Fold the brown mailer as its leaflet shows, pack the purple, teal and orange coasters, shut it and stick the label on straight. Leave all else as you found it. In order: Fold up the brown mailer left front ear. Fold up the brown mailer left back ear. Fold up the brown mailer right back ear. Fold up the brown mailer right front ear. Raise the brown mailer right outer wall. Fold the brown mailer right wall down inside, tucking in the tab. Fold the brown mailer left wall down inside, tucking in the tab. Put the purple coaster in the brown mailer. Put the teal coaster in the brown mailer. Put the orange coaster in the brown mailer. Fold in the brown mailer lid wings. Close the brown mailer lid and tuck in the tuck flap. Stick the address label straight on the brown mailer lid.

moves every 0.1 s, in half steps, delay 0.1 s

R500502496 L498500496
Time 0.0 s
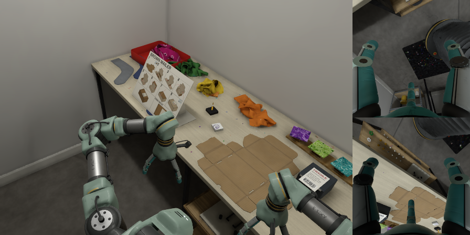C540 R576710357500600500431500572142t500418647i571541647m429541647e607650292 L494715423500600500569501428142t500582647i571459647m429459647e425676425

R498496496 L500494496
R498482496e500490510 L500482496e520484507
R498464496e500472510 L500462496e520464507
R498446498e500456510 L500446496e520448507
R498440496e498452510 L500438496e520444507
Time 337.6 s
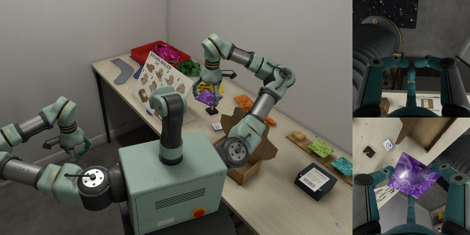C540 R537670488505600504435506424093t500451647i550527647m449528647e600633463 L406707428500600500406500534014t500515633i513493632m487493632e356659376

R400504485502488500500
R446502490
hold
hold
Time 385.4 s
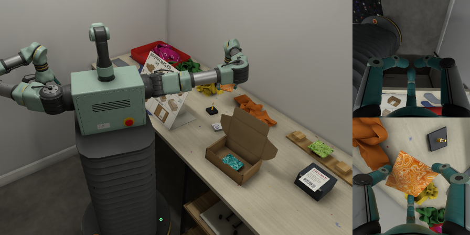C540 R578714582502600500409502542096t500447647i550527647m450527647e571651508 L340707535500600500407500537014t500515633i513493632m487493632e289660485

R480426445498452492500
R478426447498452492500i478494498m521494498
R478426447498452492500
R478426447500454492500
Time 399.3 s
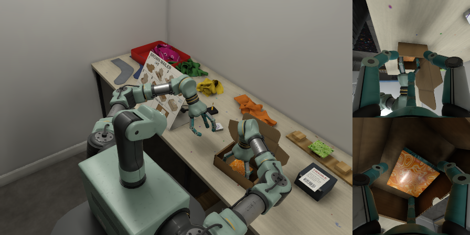C540 R578740447503600502426504432116t500438647i559534646m441534646e578680373 L541714482545584470519524595061t500538647i533481646m466481647e443677487

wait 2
R498480494504500498500
R496458492506500496500
R492434488508500492500
R485428481506500492500
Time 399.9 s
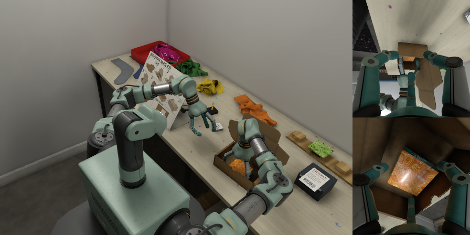C540 R578737447504600504426506432115t500439647i559534647m441534647e580679372 L541714482545584470519524595061t500538647i533481646m466481647e443677487

R475430473504500494500
R469438469
R473458475
R485480483
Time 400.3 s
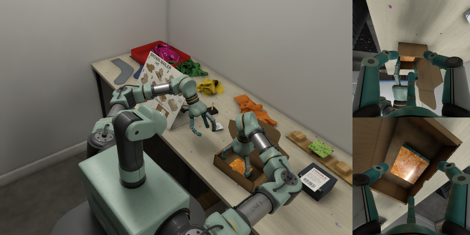C540 R576726444508599507427511433115t500439647i559534647m441534647e583672369 L541714482545584470519524595061t500538647i533481646m466481647e443677487

hold
hold
hold
hold
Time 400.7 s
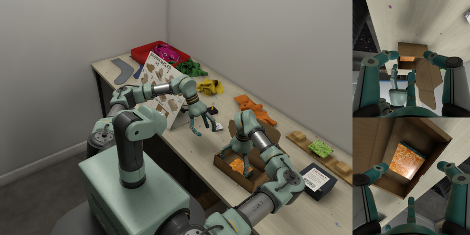C540 R573722442508599507427510433115t500439647i559534647m441534647e584670368 L541714482545584470519524595061t500538647i533481646m466481647e443677487

hold
R498502492
hold
R500502492
hold
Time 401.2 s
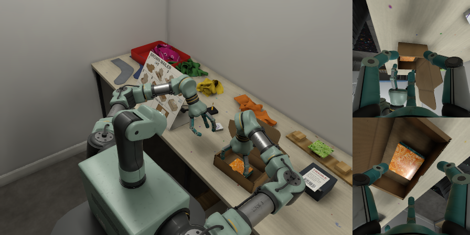C540 R573722442508599507427510433115t500439647i559534647m441534647e584670368 L541714482545584470519524595061t500538647i533481646m466481647e443677487

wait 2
Rt500499500
Rt500495501i502502501m498501501
Rt500489502i507504501m493504501
Rt500485501i510506500m490506500
Rt500487499i510506499m490505499
